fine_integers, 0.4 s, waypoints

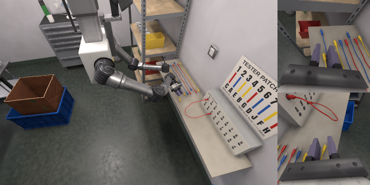R 623 -196 90, 39 -80 -47, -90 -44 0, 23. L 599 220 90, 22 86 -47, 97 -25 0, 21. Base. Camera 162 -858 1004, 9 63 -77, 99 -17 -3
62288,-19629,9029,19518,-12189,11746,2273,59935,22027,9009,-17869,-13785,-10730,2054,0,0,0

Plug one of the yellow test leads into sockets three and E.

63872,-19641,2023,18551,-13210,11138,2273,61623,21868,2808,-16927,-14576,-10288,2054,2,-2,0
